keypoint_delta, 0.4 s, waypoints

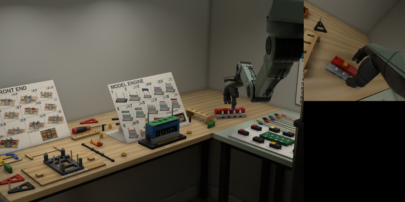R 438 750 2416, 0 100 2, -18 -2 98, 70, tips 20 12 149, 31 100 150, 9 101 150, -13 49 80. Base. Camera 1648, 0 29 96, 100 0 0

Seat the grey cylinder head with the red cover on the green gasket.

R500558499500501496500501505t500500500i500500500r500500500 B500500500
